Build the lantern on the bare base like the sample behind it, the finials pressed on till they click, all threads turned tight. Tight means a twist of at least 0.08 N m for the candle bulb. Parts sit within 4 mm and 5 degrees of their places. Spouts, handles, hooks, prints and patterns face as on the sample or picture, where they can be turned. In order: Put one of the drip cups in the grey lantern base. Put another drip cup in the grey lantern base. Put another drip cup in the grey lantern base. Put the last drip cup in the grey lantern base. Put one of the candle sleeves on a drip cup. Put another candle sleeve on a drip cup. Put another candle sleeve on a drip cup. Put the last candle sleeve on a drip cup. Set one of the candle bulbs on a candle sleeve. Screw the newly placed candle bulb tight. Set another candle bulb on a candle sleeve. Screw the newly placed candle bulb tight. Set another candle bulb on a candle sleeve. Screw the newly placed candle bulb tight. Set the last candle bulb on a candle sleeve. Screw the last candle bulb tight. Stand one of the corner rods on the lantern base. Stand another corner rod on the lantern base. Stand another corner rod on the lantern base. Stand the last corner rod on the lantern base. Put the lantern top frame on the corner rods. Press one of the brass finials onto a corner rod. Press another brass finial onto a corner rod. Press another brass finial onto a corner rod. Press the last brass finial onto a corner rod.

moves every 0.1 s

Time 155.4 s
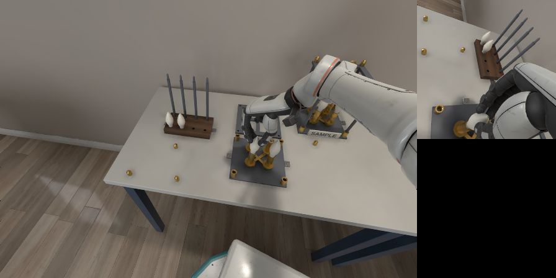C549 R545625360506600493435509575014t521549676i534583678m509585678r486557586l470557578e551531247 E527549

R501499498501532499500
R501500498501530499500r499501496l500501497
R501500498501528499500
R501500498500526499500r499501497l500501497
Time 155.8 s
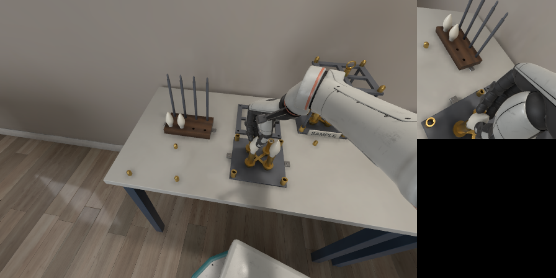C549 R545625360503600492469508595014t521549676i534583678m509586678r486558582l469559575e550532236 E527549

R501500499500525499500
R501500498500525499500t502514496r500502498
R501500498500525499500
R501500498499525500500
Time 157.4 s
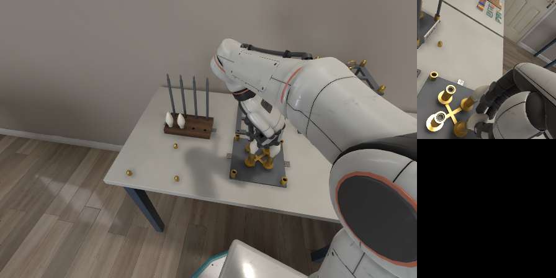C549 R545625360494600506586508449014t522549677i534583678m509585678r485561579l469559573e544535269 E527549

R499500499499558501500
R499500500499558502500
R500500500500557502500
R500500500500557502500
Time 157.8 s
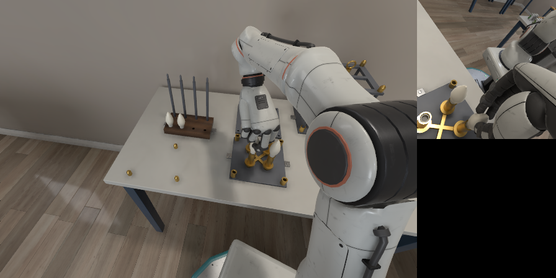C549 R545625360500600509516509402014t521549676i534583678m509585678r485561579l469559573e546541284 E527549

R500500500500555502500
R500500500501551501500
R500500500501540501500
R501500500501520502500
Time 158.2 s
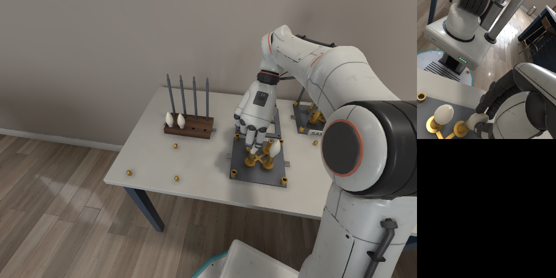C549 R545625360506600506451508413014t522549677i534583678m509585678r485561579l469559573e551542286 E527549

hold
hold
R501499499t500511497i499494498m500493497
R501499499501500500500t500504499i500498499m500497499
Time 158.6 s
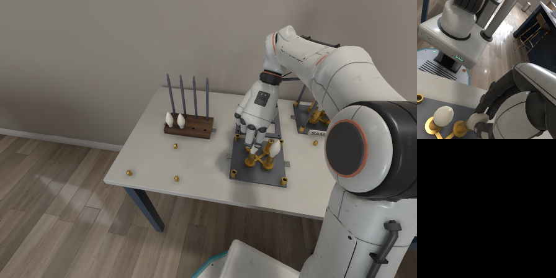C549 R545625360504600507450508414014t521549677i534583678m509585678r485561579l469559573e552541285 E527549

R501498500t500499500i500501500m500501500l500500501
R501498500501497500500t500499500i500501500l500500501
R501499499501480500500t500498500i499501500m500502500l501500500
R501499499501462500500t500497500i499501500m500502500l501500500
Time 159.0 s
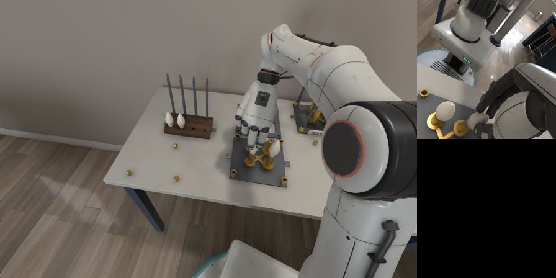C549 R545625360502600509468509406018t521547677i534585679m509587679r485561579l469559573e551542286 E527549

R500499499500451499500t500495500i500506500m500505500r500499501l501499501
R500499499500446499500i500507499r501496504l501498505
R500499499500444499500r501497509l500499505
R501499499499442499500i500501500r500500507l500499505
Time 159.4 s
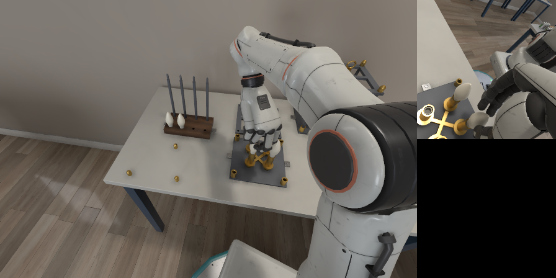C549 R545625361496599509537510408028t521543677i533592678m509591679r486557584l469557577e546540283 E527549

R500499499499442498500m500500499r500499505l500500504
R500499499500442499500r500500503
R500498499501442499500i500499500r500500503l501500502
R501498499501443499500r500500503l501500502
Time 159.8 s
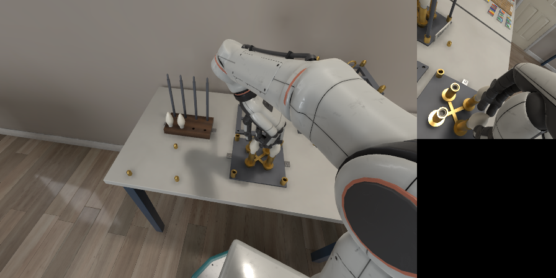C549 R545625361491600501597509479027t521542677i534591678m509591678r486558591l469557581e545535268 E527549

R500498499501444499500r500500503
R500499499501446500500l500499502
R500499498501448500500r500500502
R500498498501448500500l501499501
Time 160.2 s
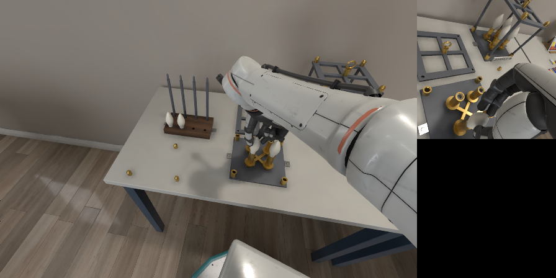C549 R545625360493600493582509557027t521542677i534591678m509591678r486557593l469556584e550531247 E527549

R500498499502453500500l501499501
R501498499502460501500
R501499499502465501500
R501499499502468501500
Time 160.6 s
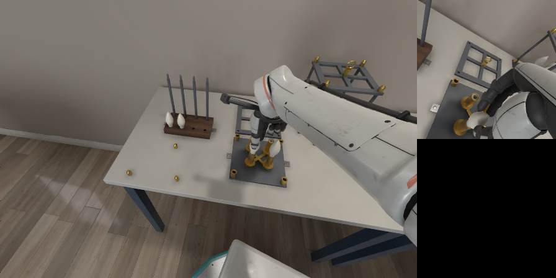C549 R545625360498600491535509593027t521542677i534591678m509591678r486557594l470556584e552532235 E527549

R501499499501472501500
R501498499501474501500
R501499500501474501500
R501499500501475501500
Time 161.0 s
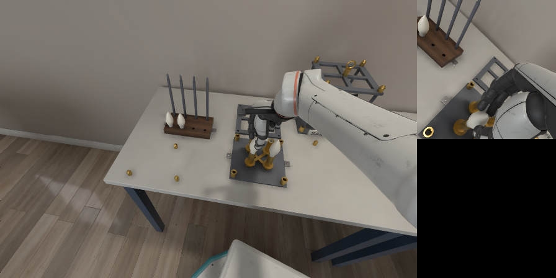C549 R545625360502600491496509599027t521542677i534591678m509591678r486557594l470556584e551532233 E527549

R500499500501476501500
R500499500501476501500
R501499500500474501500
R501499499500473501500
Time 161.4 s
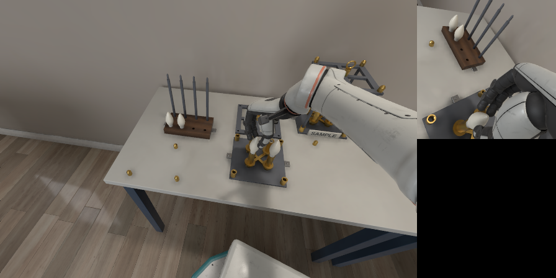C549 R545624360505600492458509591027t521542677i534591678m509591678r486557594l470556584e550532237 E527549

R500500499500471501500
R500500500500469501500
R501500500499466501500
R501499500499463501500
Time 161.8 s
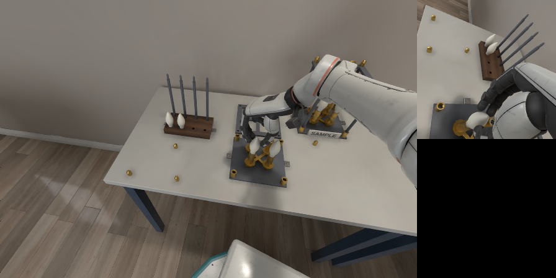C549 R545625360509600496421510560027t521542677i534591678m509591678r486557594l470556584e551531247 E527549

R500499499499460501500
R500500499499457501500
R500500499499454501500
R501500500498460501500
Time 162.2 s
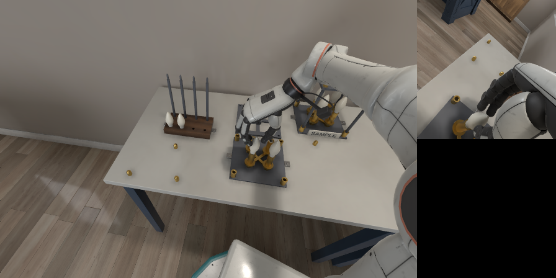C549 R545624360509600502400509499027t521542677i534591678m509591678r486557594l470556584e554533263 E527549

R501500500498479500500
R500500500498494500500
hold
hold
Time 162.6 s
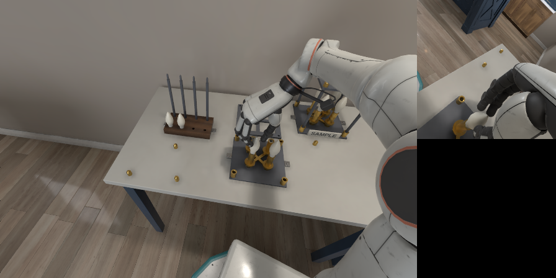C549 R545625360509600501401509488027t521542677i534591678m509591678r486557594l470556584e555535269 E527549

R501500498t500504500i500495500m500496500
R501501498t500505500i500494500
Rt500505500i500494500m500496500
Rt500504500i500494500m500496500
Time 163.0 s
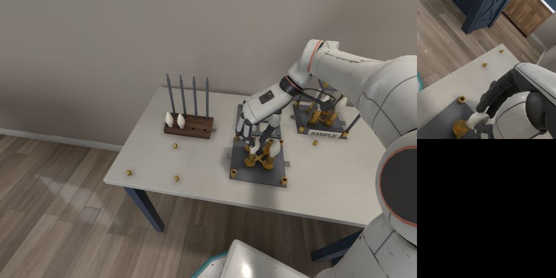C549 R545625360509600501401509488018t521547677i534585679m509587678r486557594l470556584e555535270 E527549

Rt500504500i500499499m500496500
R501499499500503500500t500501500i500498499m501500500
R501500499500520500500t500506498i499496499m500498499r500500498l500500499
R501500499500538500500t501511496i499493498m500495497r500500496l501500496
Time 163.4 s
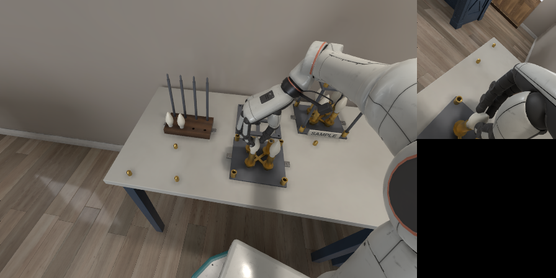C549 R545625360509600499400509500016t521548677i534584678m509587678r486557594l470556584e555534267 E527549

R501499499501545500500t501511496m499494497r500500496l501501496
R501499499502545499500t502512497i499494498m499492497r500500496l501501496
R501499499502541499500t503513496i499494498m499492497r500500496l501501496
R501499499502538500500r500500496
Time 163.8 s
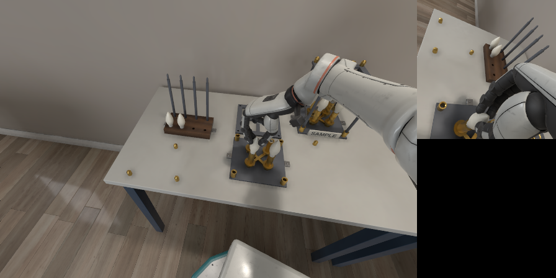C549 R545625360507600494421510561013t521550676i534582678m508586678r486557588l470557579e552532250 E527549

R501499499501535500500r500501496l500501497
R501499499501532499500r499501496l500501497
R500499499501529499500
R500499498501527499500i498493498r499501496l500501497
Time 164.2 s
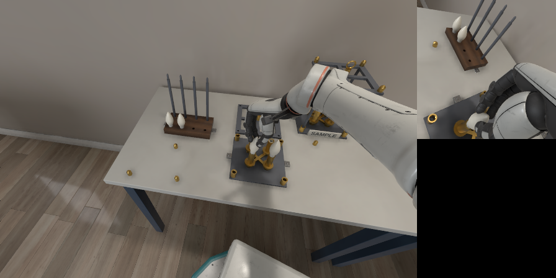C549 R545625360503600491464509593013t521550676i534582678m508586678r486558583l470558575e550532239 E527549

R500499499501525499500
R500499499501525499500
R501499499500525499500r500502498l500501499
R501499499500525500500
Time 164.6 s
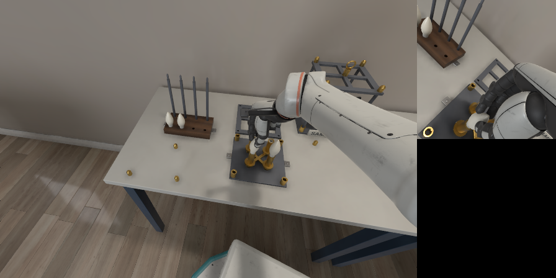C549 R545625360500600491502509600012t521551676i534582678m508586678r486559580l469559573e551532233 E527549

R500500499500525500500
R500500499500526499500
R500500499499528499500
R500500499499531499500
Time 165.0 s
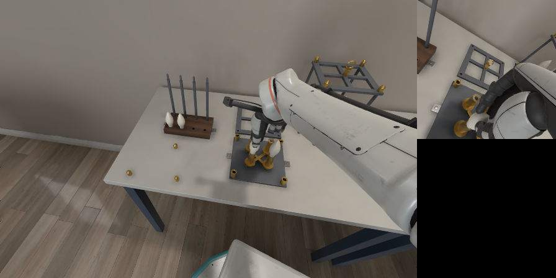C549 R545625360497600492536508593012t521551676i534582678m508586678r486560580l469560572e552532233 E527549

R501500499499534499500
R500500499499540500500
R500500499499547500500
R500500499499551499500
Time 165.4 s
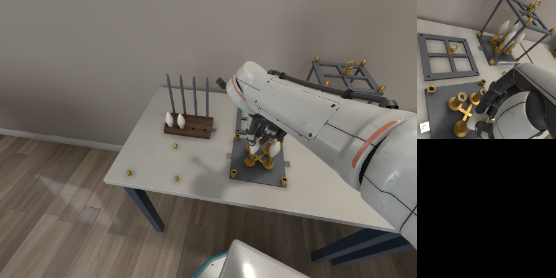C549 R545625360492600497587508548012t521551676i534582678m508586678r486560580l469560572e551531243 E527549

R500500499498552500500
R500500499498554500500
R500500499498555500500
R500500499498557501500
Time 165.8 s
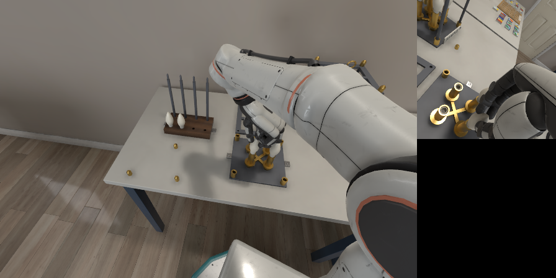C549 R545625360493600504595508469012t521551676i534582678m508585677r486560580l469560572e545534264 E527549

R500500499499557501500
R500500499499558501500
R500501499499558502500
R500501499499558502500
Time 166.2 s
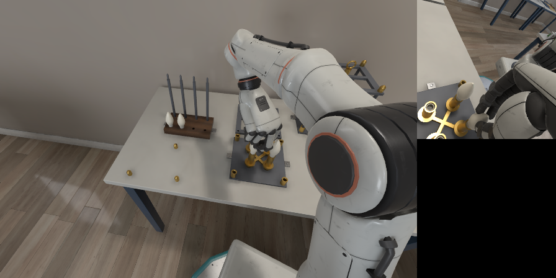C549 R545625360498600509537509407012t521551676i534582678m508585677r486560580l469560572e545540282 E527549

R500501500500558501500
R500500500500555501500
R500500499501552502500
R500500499501540502500m500492497r500501500
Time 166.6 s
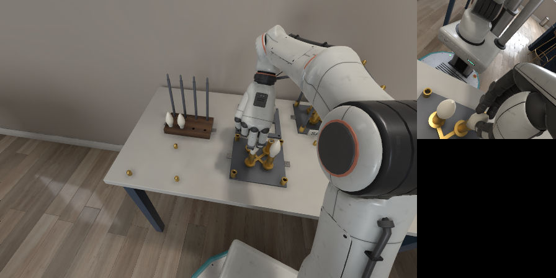C549 R545625360505600508467509406012t521551676i534582678m508585677r486560580l469560572e550542286 E527549

R501500499501521502500
hold
hold
Rt502509497i499495498m500494497
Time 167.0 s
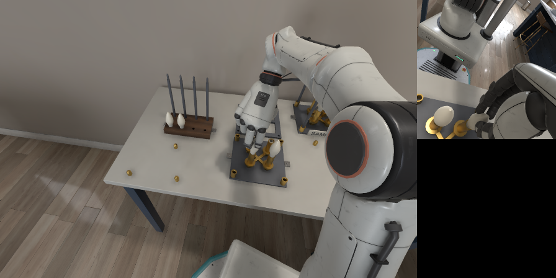C549 R545625360505600507450509414012t521550676i534581678m508585677r486561580l469560572e552541285 E527549

R500499499t501504499i499498499m500498499
Rt500499500i500501500m500501500
R501498500500496500500t500499500i500501500m500502500
R501498499500479500500t500498500i500502500m500502500
R500499499501461500500t500498500i500502500m500503500
